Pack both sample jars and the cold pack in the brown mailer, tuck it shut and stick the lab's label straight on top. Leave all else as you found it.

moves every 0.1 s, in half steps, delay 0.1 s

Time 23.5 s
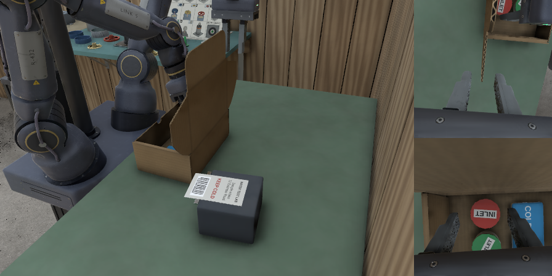C533 R492606441530595494466504406062e418516404 L516574466496599490409500542030e471522534

R467464483512478525500
R461462479512474523500
R460454471508470520500
R458440459505468517467
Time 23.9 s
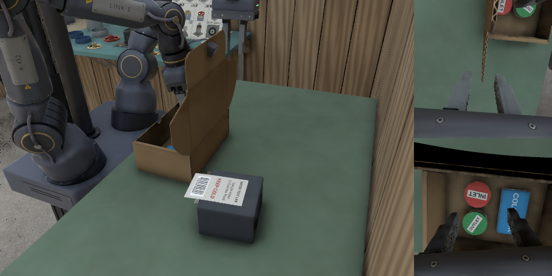C533 R486599436516599504481507402062e412517398 L516574466496599490409500542030e471522534

R459426445498466512500
R460420438494464507500
R465422434491462504500
R469428435488462503500
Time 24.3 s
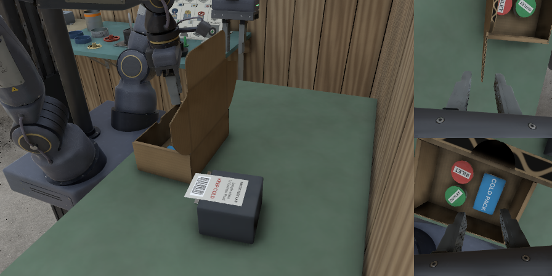C533 R477581422508600504510503401029e400517395 L516574466496599491409500542030e471522534

R480440439487462505500
R491456445489464504500
R503472449491464506500
R511482452494462507500
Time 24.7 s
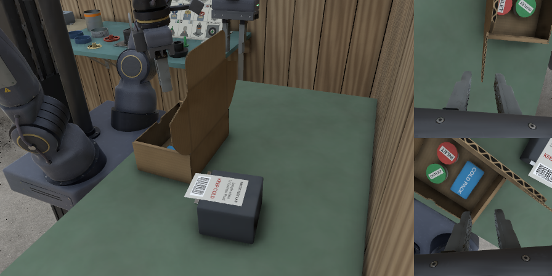C533 R476573412505600500532498405029e397517394 L516574466496599491409500542030e472522534

R516492455496462506500
R518496454500460504500
R516498455503462501500
R514498454504462500500
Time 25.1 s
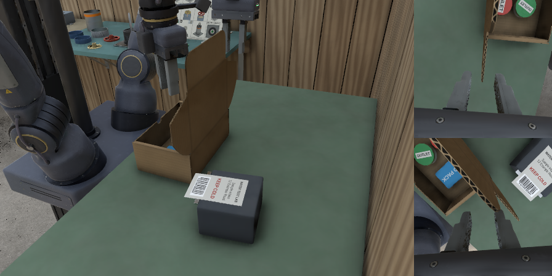C533 R480572403502600500557499418029e401517393 L516574466496599491409500542030e471522534

R510498455504462499500
R506498461505462496500
R502500467506462493500
R498504475506462493500
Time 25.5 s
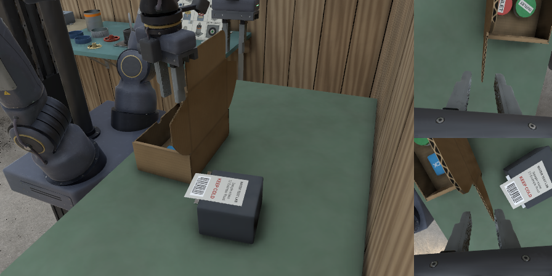C533 R482572394504600505577500437029e401518391 L516574466496599491409500542030e471522534

R497508486504462494500
R499510496505464496500
R498508501504476499500
hold
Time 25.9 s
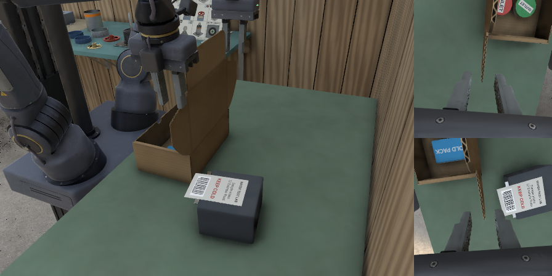C533 R482574392504599510591500458029e401518390 L516574466496599491409500542030e471522534

hold
hold
R501498502 L499500503
R505498502 L503500503 B498500499
R510498503 L508498503500498500500 B496500497
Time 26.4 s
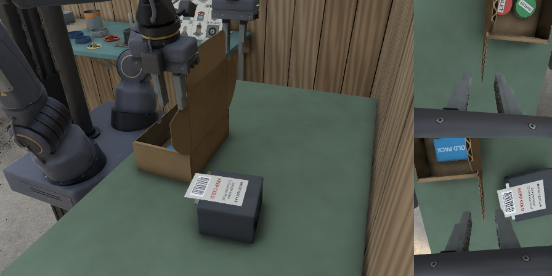C533 R482574392504599510590500457029e401518390 L516574466496599491409500542030e471522534

R513498501500498500500 L510498503 B493500495
R520498501 L512498504500498500500 B491499494
R526500500499496498500 L519498505500498500500 B489499493
R530500501499496498500 L522498506500496500500 B488499491
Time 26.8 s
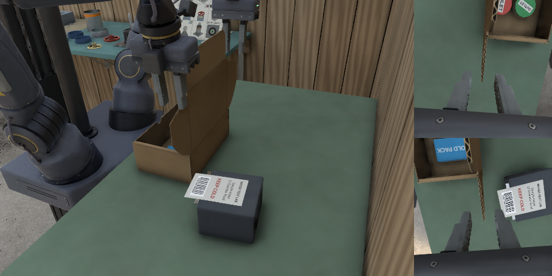C533 R482574392505599509590500457029e401519391 L516574466496599491409500542030e471522534

R538500502500496500500 L526500507500496500500 B487500490
R540498503500496500500 L528500506500496500500 B485499489
R540498503500496500500 L529500508500496500500 B484499489
R539498501500496500500 L528498506499494498500 B484499488
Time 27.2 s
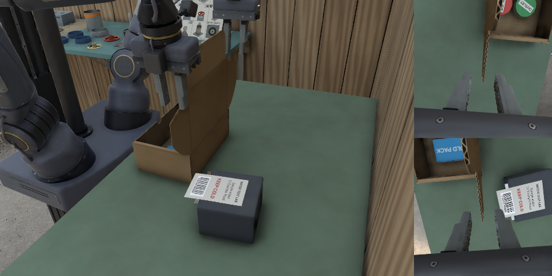C533 R482574392504599509590500457029e401520392 L516574466495599491409500542030e471524533

R539500501500494500500 L529498508499494498500 B484500489
R546500501 L531500507500496500500 B483499488
R542498503499496498500 L529498508500496500500 B484499489
R537498500499496498500 L526498505500496500500 B485499489
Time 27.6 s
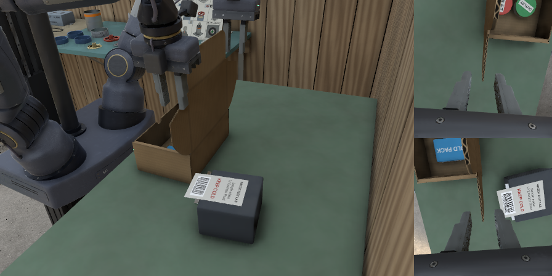C533 R482574392505599509590500457029e402523394 L516574466496599490409500542030e470525532

R535500501500496500500 L526498507500496500500 B486499490
R533500502500496500500 L522500506500496500500 B487499491
R529500501 L519498505 B489500492
R524500501499498498500 L517498504499496498500 B490500493
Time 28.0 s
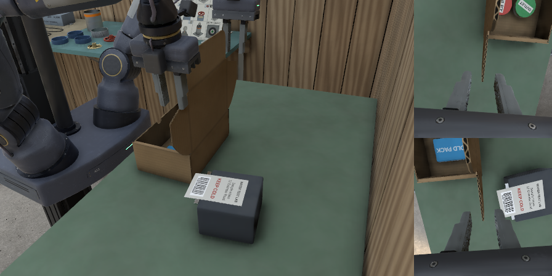C533 R482574392504599509590500457029e402526396 L516574466495599490409500542030e469527531

R518498501499498498500 L514498503 B492500494
R513498499 L510500503500498500500 B494499496
R506498500 B497500497
hold
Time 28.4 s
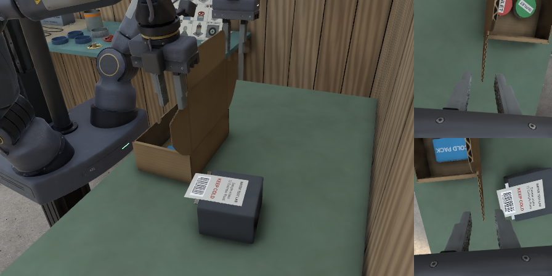C533 R482574392505599509590499457029e402527397 L516574466495599490409500542030e469527531

L498498501
hold
hold
R494526502 L492524497499500498500
R493550503499498498488 L488550492499502498488
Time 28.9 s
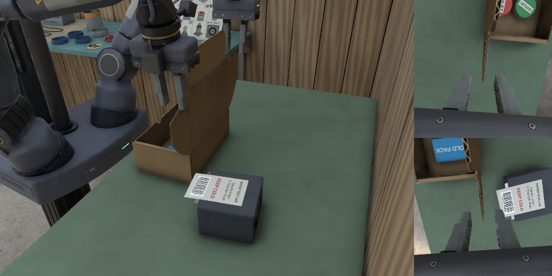C533 R482574392505599509590499457029e402527397 L516574466496599490409500542030e468527531

R493558503 L489558494
R497548503499500498470 L493548494499500498470
R500532504 L497530497
R499512503 L497512499
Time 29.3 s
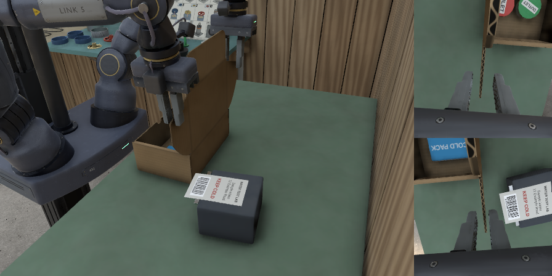C533 R481585393506599508590498457002e400527396 L514586464497599490410501543005e468527532

hold
hold
R493506505502516499500 L491502504500484500500
R485506510501530497500 L481502507499468498500
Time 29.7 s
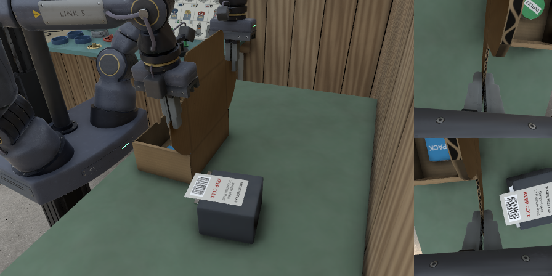C533 R481585393506599508590498456002e399526396 L514586464497599490409502542002e467527533

R481506512500538496500 L477502507499462496500
R482506514500540496500 L477502507497462497500
R484506515500540496500 L476502505497460497500
R484506515500540496500 L475502503497460497500
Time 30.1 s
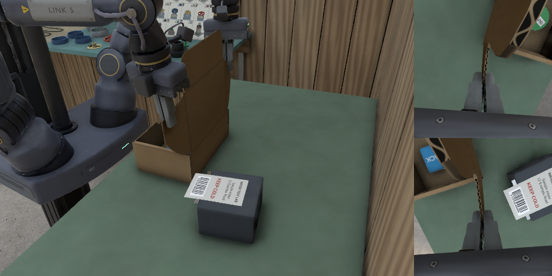C533 R477586396512599505573495432002e392523398 L510586466504599487401506512002e460523535

R485506517500542496500 L475504503497460499500
R485506517500540496500 L477504501497462499500
R488506518500540496500 L476504499497462499500
R488508518502540495500 L476504499495460498500
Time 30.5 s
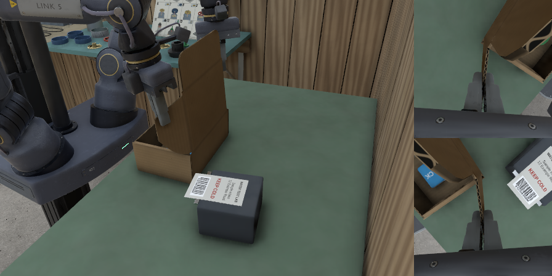C533 R475586398516599502555493416002e387520401 L506586466509599486401507488002e454521537

R489508520502542495500 L475504497495460498500
R489508520502540495500 L475504497496462500500
R492506518502540495500 L476504494496462500500
R492506518502540495500 L478504494496460500500
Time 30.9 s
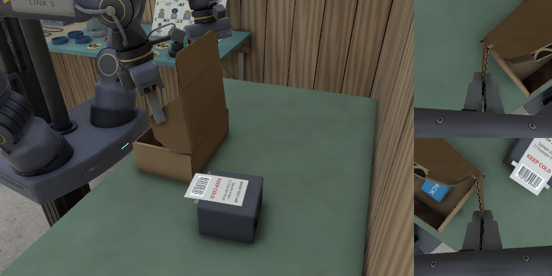C533 R472587402521598498529492405002e382518404 L502587466515598485409508460002e449519538

R494506517502540495500 L479504491494462500500
R495506519504540494500 L479504491493462499500
R495506519504540494500 L478504489493462499500
R497506519504540494500 L480504489493462499500
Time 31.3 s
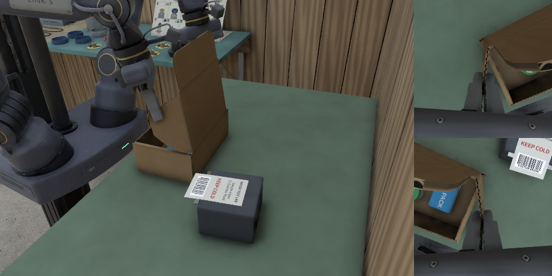C533 R471588406524597494501494400002e380517406 L498588464521597486424507436002e446519539

R499506518504538494500 L482504488492462501500
R500506517504538494500 L484504487492462501500
R500506517504540494500 L483504485492462501500
R500506517503538492500 L483506485491464499500
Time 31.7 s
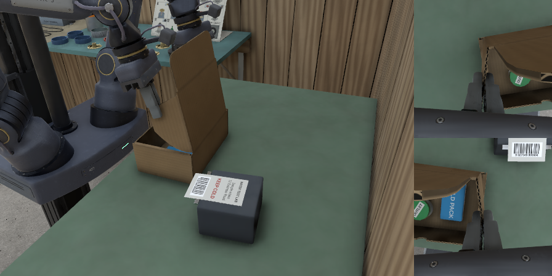C533 R471588410527596490474497404002e379517408 L495588462525596487445503417002e446518538

R495512515501530487500 L481510490489470494500
R490516513496522480500 L479514496486480486500
R483522511491514473500 L477520501485488478500
R480526508487508468500 L476526505484494472500
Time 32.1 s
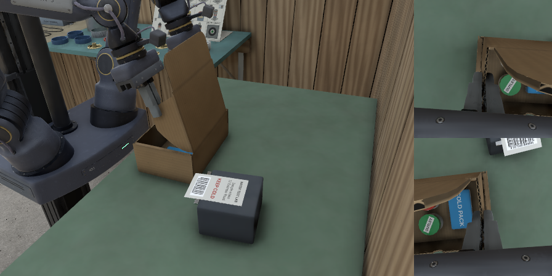C533 R470591413538591482455501411002e373516409 L492591461538591484462499407002e441518541

R480528508485504467500 L477528507485498467500
R480528508486502471500 L480528508485500469500
R481526507487502473500 L481528507486500471500
R483524507488500475500 L483526507487500473500
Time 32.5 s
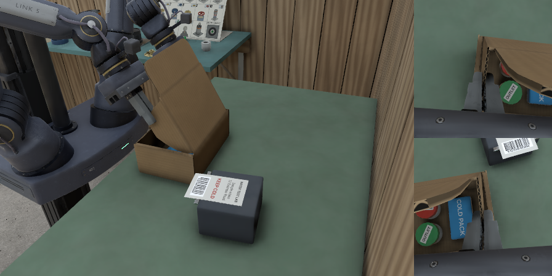C533 R466596414556579474455503411002e366516409 L488596462556579476463498407002e434518545

R487524505488500477500 L485526506488500477500
R491520506490502480500 L489522504490500480524
R495512504495502487500 L493514503493500488500
L496506500
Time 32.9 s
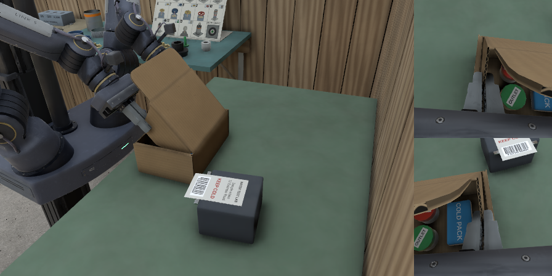C533 R464601416568566468455503411002e366515410 L486601463569566470462497407002e435518544

L497502499498500501500
hold
hold
L496496501
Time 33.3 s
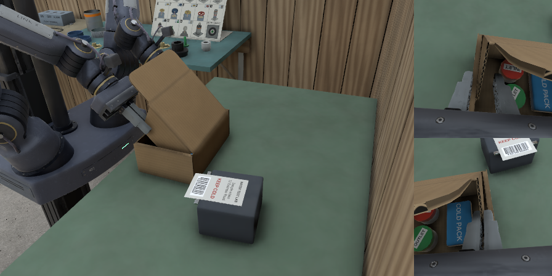C533 R464601416568566469455504411002e366515410 L485601463569566469462496407026e435518544

L483484507
L471472514
L462464518e431510538
L465464520504500499500
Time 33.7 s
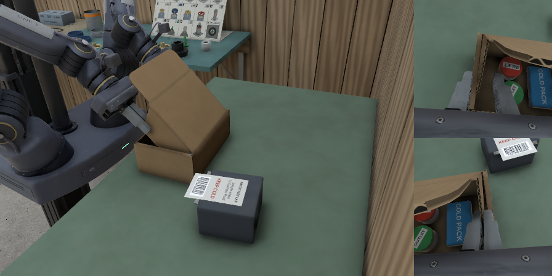C533 R464601416568566469455504411002e366515410 L482597465569566469462496407026e426519550

L487476538515500494500
L511490554527498491500
L525498563536498492500
L531498561539498495500
